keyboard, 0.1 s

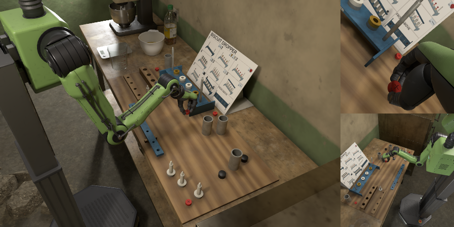R 81 845 968, 7 99 -10, 78 0 62, 17, tips 15 31 124, 24 63 125, 7 63 124, -11 43 56. Base. Camera 969, 0 66 75, 100 0 0

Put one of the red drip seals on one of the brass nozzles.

> r3 w28 q4 x15
